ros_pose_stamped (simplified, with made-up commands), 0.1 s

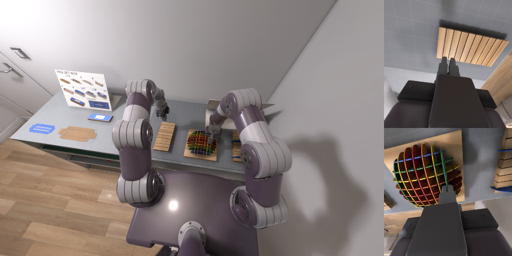R 429 -58 109, 0 0 -100, -2 -100 0, 1. L 536 286 136, 1 1 -100, -100 1 -1, 8. Base. Camera 14 11 866, 54 8 -84, 15 -99 0
right_pose: {position: {x: 0.4286, y: -0.0581, z: 0.1092}, orientation: {x: -1.000, y: 0.008, z: 0.001, w: 0.001}}
right_gripper: {position: 0.0013}
left_pose: {position: {x: 0.5355, y: 0.2864, z: 0.1357}, orientation: {x: -0.705, y: 0.710, z: 0.002, w: 0.006}}
left_gripper: {position: 0.0082}
base: {forward: 0.0000, left: 0.0000, turn_left: 0.000}

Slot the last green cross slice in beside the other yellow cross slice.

right_pose: {position: {x: 0.4286, y: -0.0578, z: 0.1092}, orientation: {x: -1.000, y: 0.008, z: 0.000, w: 0.002}}
right_gripper: {position: 0.0000}
left_pose: {position: {x: 0.5353, y: 0.2865, z: 0.1358}, orientation: {x: -0.705, y: 0.710, z: 0.002, w: 0.006}}
left_gripper: {position: 0.0091}
base: {forward: 0.0000, left: -0.0002, turn_left: 0.000}
